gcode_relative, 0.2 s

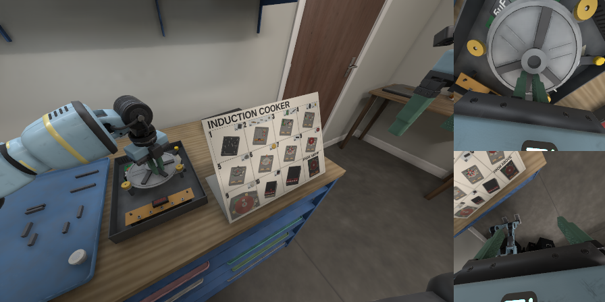R 402 -420 1155, 0 0 -100, 0 -100 0, 110. L 580 176 926, 0 0 -100, 76 -65 0, 13. Base. Camera 203 -11 1306, 75 -10 -65, -13 -99 0

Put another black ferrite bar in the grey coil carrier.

T2 G91 G1 X0.1 Y0.1 Z-1.6 A0.0 B0.0 C0.0 S0.0
